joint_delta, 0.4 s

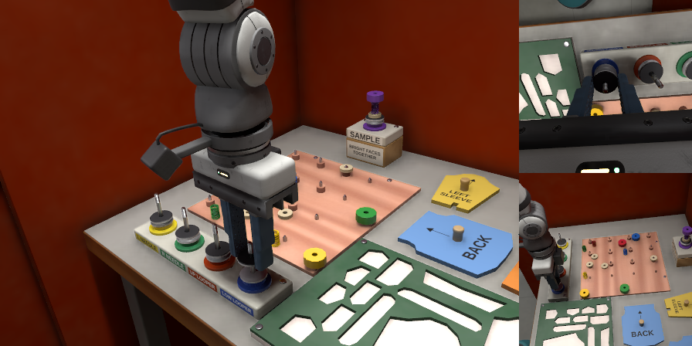R joints 17 29 134 1 18 14, 416 -107 57, 0 1 -100, 52 85 0, 30. Torso joints 526. Base. Camera 7 -243 368, 86 25 -45, 23 -97 -9

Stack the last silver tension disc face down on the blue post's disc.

R500517499501484499490 B500500500
